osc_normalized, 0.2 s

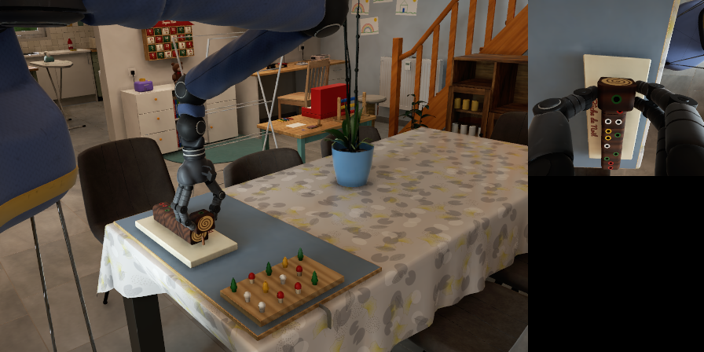R 652 -103 122, -2 -2 -100, -87 49 1, 55, tips 0 -39 176, 15 39 178, -15 39 178. Camera -399 -737 670, 87 36 -34, 37 -93 -4

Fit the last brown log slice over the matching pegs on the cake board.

[0.009, 0.016, -0.073, 0.000, 0.000, -0.001, 0.47, 0.000, 0.000, 0.000, 0.000, 0.000, 0.000, 0.000, 0.000, 0.000]
